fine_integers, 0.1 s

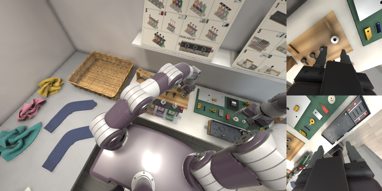R 376 -394 215, 0 1 -100, -53 -85 -1, 74. L 538 -92 91, 5 -4 -100, -65 -76 0, 45. Base. Camera 6 22 819, 47 19 -86, 36 -93 0
37605,-39444,21530,-30112,8717,-39,7375,53845,-9197,9062,29250,-10782,991,4510,0,0,0

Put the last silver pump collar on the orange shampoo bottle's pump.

37591,-39438,21530,-30103,8714,-20,7375,55537,-10401,6840,30111,-8203,1382,4510,8,23,2
